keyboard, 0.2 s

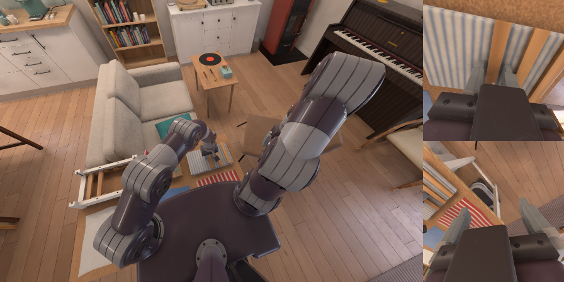R 308 608 348, -1 100 -1, 98 1 -19, 94. L -15 824 390, 0 100 -1, 95 1 30, 36. Base. Camera 859, 0 85 52, 100 0 0

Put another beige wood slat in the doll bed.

L> d1 x36
